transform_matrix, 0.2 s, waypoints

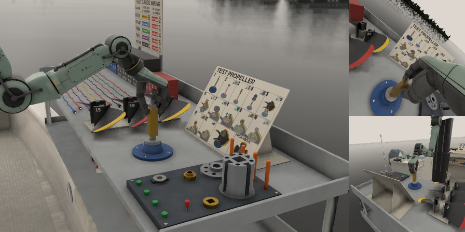R 645 164 1047, 1 0 -100, 97 24 0, 24, tips 20 35 148, 30 78 149, 8 78 150, -14 51 67. Base. Camera 424 -1087 1466, 22 92 -33, 97 -23 1
matrix: -0.236 0.972 0.006 0.645 0.972 0.236 -0.004 0.164 -0.005 0.005 -1.000 1.047; gripper: 0.024; thumb: 0.020 0.035 0.148; index: 0.030 0.078 0.149; middle: 0.008 0.078 0.150; ring: -0.014 0.051 0.067
base: 0.000 0.000 0.000

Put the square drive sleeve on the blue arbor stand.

matrix: -0.235 0.972 0.010 0.645 0.972 0.235 -0.003 0.164 -0.005 0.009 -1.000 1.031; gripper: 0.010; thumb: 0.022 0.066 0.137; index: 0.028 0.064 0.145; middle: 0.007 0.063 0.144
